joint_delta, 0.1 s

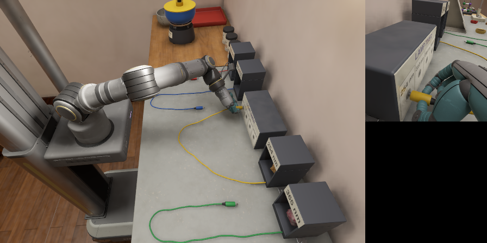R joints -161 -66 -119 83 71 -87 -9, 626 43 33, 63 -5 -77, -8 -100 0, 4, tips 13 26 90, 15 46 93, 6 38 53. Torso joints 524. Base. Camera 409 -506 631, -1 65 -76, 100 -6 -6

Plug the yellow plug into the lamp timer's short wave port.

R476484495448503495477496t503514493i504483488m500500501 B500500500
